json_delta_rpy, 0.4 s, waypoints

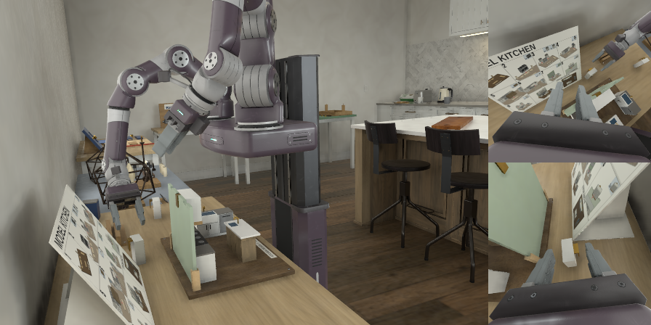R 400 -5 913, -9 75 -65, 99 11 0, 59. L 327 268 1158, 52 -43 -74, -64 -77 -1, 27. Base. Camera 468 1127 1276, -35 -92 -19, -93 37 -5

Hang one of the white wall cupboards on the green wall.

{"right": {"position": {"x": -3.0, "y": 28.6, "z": -38.0}, "rotation": {"roll": -0.1, "pitch": -0.4, "yaw": -0.9}}, "left": {"position": {"x": 0.1, "y": 0.3, "z": -0.1}}, "base": {"forward": 0.0, "left": 0.2, "turn_left": 0.0}}
